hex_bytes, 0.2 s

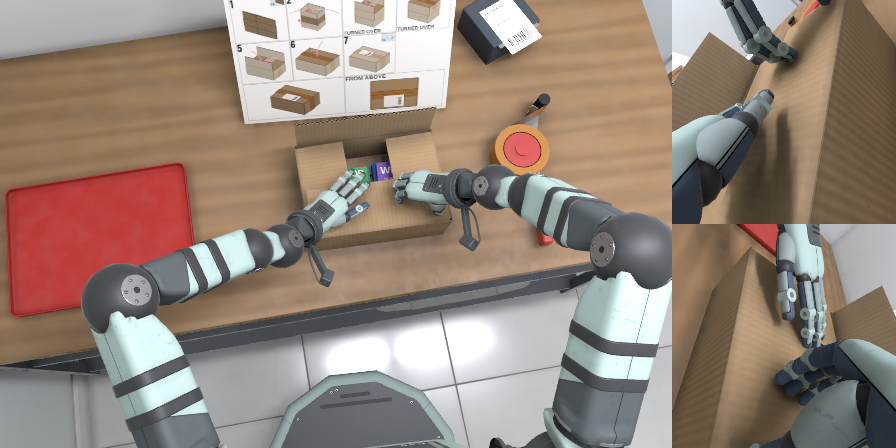R 157 1101 330, 0 100 1, -93 0 37, 58, tips 13 2 105, 17 72 106, 4 72 105, -11 72 102. L 9 1138 316, 11 98 14, -62 18 -76, 25, tips 46 -87 63, 22 -120 82, 4 -129 85, -15 -122 82. Base. Camera 1222, 1 97 26, 100 -1 0

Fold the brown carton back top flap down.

8037FD81E80080080060E8018018118007CE8008007E680080080080081885A6807FB7F17B5B6B80080080080080C80B800800800800800800800800800
